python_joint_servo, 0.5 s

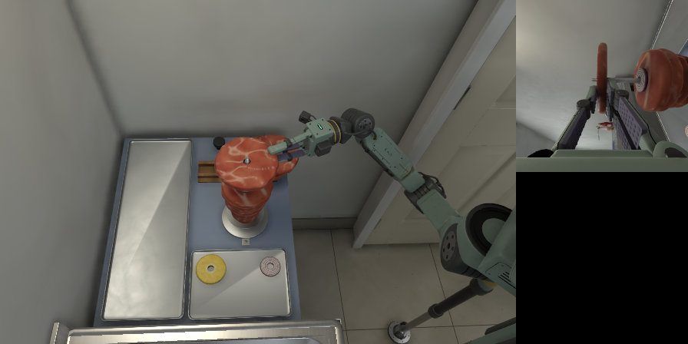R joints 63 48 -56 122 -74 53 59, 714 108 287, 38 92 3, 2 3 -100, 15. Torso joints 607. Base. Camera 388 591 1089, 33 -43 -84, -75 -66 4
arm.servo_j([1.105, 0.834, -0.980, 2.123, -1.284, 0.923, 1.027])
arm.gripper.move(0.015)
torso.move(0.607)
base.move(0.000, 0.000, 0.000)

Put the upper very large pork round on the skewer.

arm.servo_j([1.177, 0.680, -1.079, 2.113, -1.314, 0.979, 0.882])
arm.gripper.move(0.025)
